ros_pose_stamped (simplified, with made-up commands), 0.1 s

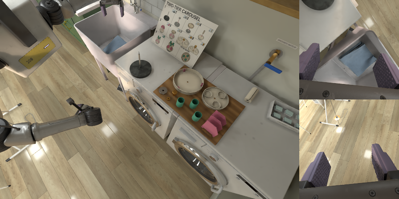R 426 -186 90, -86 -7 -50, -8 100 0, 73. L 375 377 320, 8 -19 -98, -94 -34 -1, 94. Base. Camera 922 -258 770, -22 42 -88, 90 43 -2
right_pose: {position: {x: 0.4258, y: -0.1857, z: 0.0904}, orientation: {x: 0.036, y: -0.866, z: 0.021, w: 0.499}}
right_gripper: {position: 0.0730}
left_pose: {position: {x: 0.3746, y: 0.3774, z: 0.3195}, orientation: {x: 0.813, y: -0.572, z: 0.088, w: 0.058}}
left_gripper: {position: 0.0940}
base: {forward: 0.0000, left: 0.0000, turn_left: 0.000}

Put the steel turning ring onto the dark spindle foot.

right_pose: {position: {x: 0.4259, y: -0.1862, z: 0.0906}, orientation: {x: 0.036, y: -0.866, z: 0.021, w: 0.498}}
left_pose: {position: {x: 0.3748, y: 0.3770, z: 0.3195}, orientation: {x: 0.813, y: -0.572, z: 0.087, w: 0.058}}
base: {forward: 0.0449, left: -0.0162, turn_left: 0.113}
